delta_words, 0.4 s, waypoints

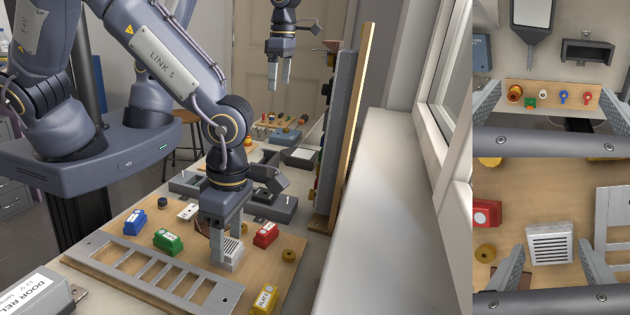R -7 352 429, 0 100 0, -43 0 -91, 59. L 126 146 875, 0 100 0, -43 0 -90, 110. Base. Camera 1149, 1 40 92, 100 -3 0

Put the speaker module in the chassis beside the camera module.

R right 1 down 6 tipaway 0 close 19 L right 0 tipaway 0 B500500500
